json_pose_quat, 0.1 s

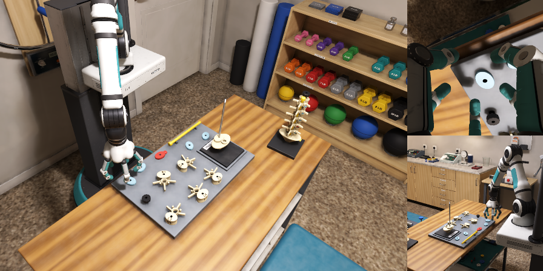R 374 -317 75, -1 0 -100, 99 12 -1, 78, tips 0 -48 146, 44 -14 147, 28 38 147, -28 38 147, -44 -15 147. Base. Camera 943 -790 921, -35 65 -68, 84 54 8
{"arm": {"position": [0.374, -0.317, 0.075], "rotation": [0.006, -0.665, -0.747, 0.003], "gripper": 0.078, "thumb": [0.000, -0.048, 0.146], "index": [0.044, -0.014, 0.147], "middle": [0.028, 0.038, 0.147], "ring": [-0.028, 0.038, 0.147], "little": [-0.044, -0.015, 0.147]}, "base": [0.000, 0.000, 0.000]}

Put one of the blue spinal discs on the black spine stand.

{"arm": {"position": [0.373, -0.316, 0.048], "rotation": [0.004, -0.669, -0.743, 0.004], "gripper": 0.079, "thumb": [0.000, -0.047, 0.146], "index": [0.044, -0.015, 0.147], "little": [-0.045, -0.015, 0.147]}}
